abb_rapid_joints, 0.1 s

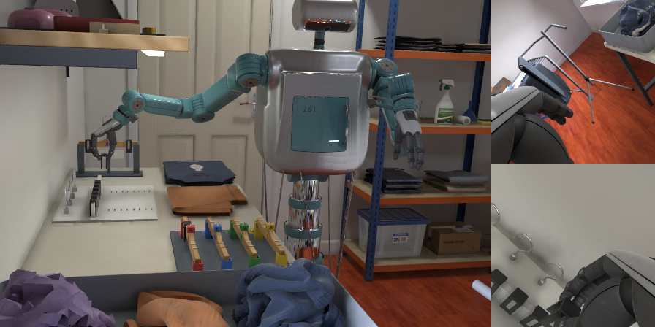R joints -50 24 81 97 40 -67 30, -25 -742 153, 0 0 -100, 5 -100 0, 16, tips 15 30 124, 24 61 126, 6 62 125. L joints 47 4 -25 103 6 -106 26, 545 118 266, 0 0 -100, -100 0 0, 96, tips 15 12 123, 21 -106 124, 4 -106 125. Torso joints 375. Base. Camera 1902 -547 548, -96 16 -21, 15 99 4
T_ROB_R: MoveAbsJ [-49.8,23.6,80.9,97.2,40.2,-67.0,30.1], vmax, fine, tool0;
T_ROB_R: g_MoveTo 16.3;
T_ROB_R: Set_thumb [14.7,30.1,124.3];
T_ROB_R: Set_index [24.1,61.0,125.6];
T_ROB_R: Set_middle [6.0,61.7,124.9];
T_ROB_L: MoveAbsJ [47.2,4.2,-24.5,102.9,6.4,-106.3,25.9], vmax, fine, tool0;
T_ROB_L: g_MoveTo 96.0;
T_ROB_L: Set_thumb [15.1,12.0,123.1];
T_ROB_L: Set_index [21.2,-105.6,124.2];
T_ROB_L: Set_middle [4.1,-106.2,125.3];
Set_torso [374.8];
Set_base [0.0,0.0,0.0];

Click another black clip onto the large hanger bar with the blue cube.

T_ROB_R: MoveAbsJ [-46.7,24.9,76.4,105.3,34.4,-73.4,38.6], vmax, fine, tool0;
T_ROB_R: g_MoveTo 1.7;
T_ROB_R: Set_thumb [15.9,40.9,121.3];
T_ROB_R: Set_index [23.1,55.0,123.7];
T_ROB_R: Set_middle [5.7,57.9,123.6];
Set_base [0.0,-0.1,0.0];
